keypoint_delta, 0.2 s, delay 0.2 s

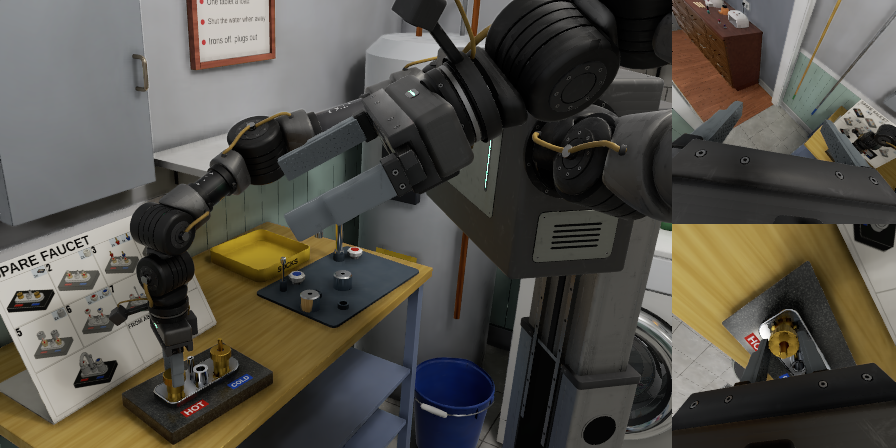R -281 680 945, -1 100 0, -50 0 87, 39. L -24 151 445, -87 48 -9, -12 -4 99, 110. Base. Camera 758, 1 37 93, 100 -2 0

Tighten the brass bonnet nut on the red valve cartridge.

R500500499450500507549500496 L500500500 B500500500
